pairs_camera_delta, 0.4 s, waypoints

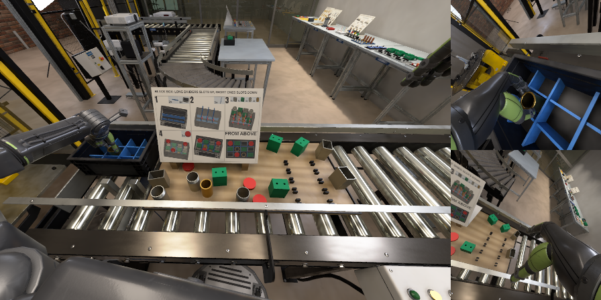R 355 -95 256, 0 68 73, 18 -72 67, 96, tips 15 -12 123, 21 106 124, 4 106 125, -13 107 122, -28 104 102. L -514 -10 685, -1 68 73, 85 39 -36, 37, tips 14 -20 124, 24 -72 125, 6 -73 126, -10 -42 56, -22 -42 51. Base. Head 10 47. Camera 558, 0 -68 -73

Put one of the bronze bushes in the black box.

R: position x=+1 y=+0 z=+0 rotation rx=+0.1 ry=+0.0 rz=+0.1 thumb thumb_x=+0 thumb_y=+0 thumb_z=+0 | L: position x=+0 y=+1 z=+1 rotation rx=-0.3 ry=+0.5 rz=-0.4 grip=+4 thumb thumb_x=+0 thumb_y=+3 thumb_z=+0 index index_x=+0 index_y=-3 index_z=+0 middle middle_x=+0 middle_y=-3 middle_z=+0 ring ring_x=+1 ring_y=+1 ring_z=+1 little little_x=+1 little_y=+2 little_z=+1 | base forward=+0 left=+1 turn_left=+0.0 | head pan=-0.2 tilt=+0.0
